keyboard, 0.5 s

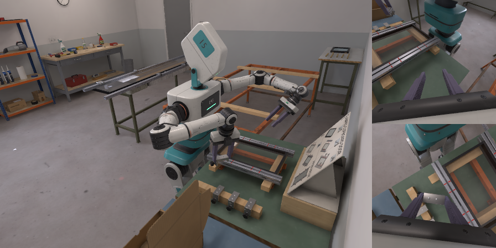R 140 701 956, -7 98 20, 96 1 27, 67. L 500 710 1321, -68 73 -7, -29 -17 94, 56. Base. Camera 880, -3 47 88, 100 5 0

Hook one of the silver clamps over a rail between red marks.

R> d118 w69 e52 x11
